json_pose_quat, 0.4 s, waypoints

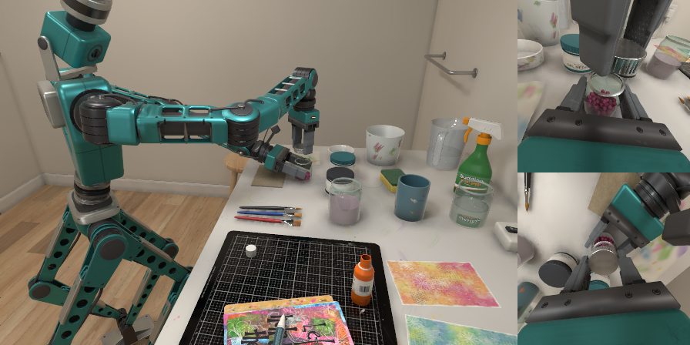R 586 -281 111, -1 0 -100, 11 99 0, 50. L 593 -288 34, 55 -79 -28, -82 -57 0, 60. Camera -79 -1042 532, 49 75 -45, 83 -56 -3
{"right": {"position": [0.586, -0.281, 0.111], "rotation": [0.004, -0.057, -0.998, 0.001], "gripper": 0.050}, "left": {"position": [0.593, -0.288, 0.034], "rotation": [0.278, 0.707, -0.372, 0.534], "gripper": 0.060}}

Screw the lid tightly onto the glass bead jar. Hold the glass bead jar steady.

{"right": {"position": [0.589, -0.282, 0.104], "rotation": [0.001, -0.056, -0.998, 0.001], "gripper": 0.040}, "left": {"position": [0.593, -0.288, 0.033], "rotation": [0.279, 0.707, -0.372, 0.533], "gripper": 0.050}}
